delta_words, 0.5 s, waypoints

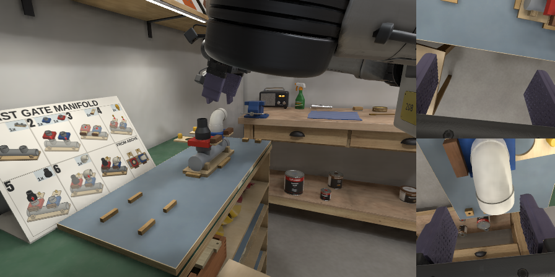R 38 88 846, 7 98 16, -90 0 43, 68. L 28 38 538, -31 94 15, 43 0 90, 94. Base. Camera 1205, -1 27 96, 100 4 0

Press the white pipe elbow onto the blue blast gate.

R right 93 up 34 away 13 cw 1 open 26 L down 1 tipaway 1 B500500500
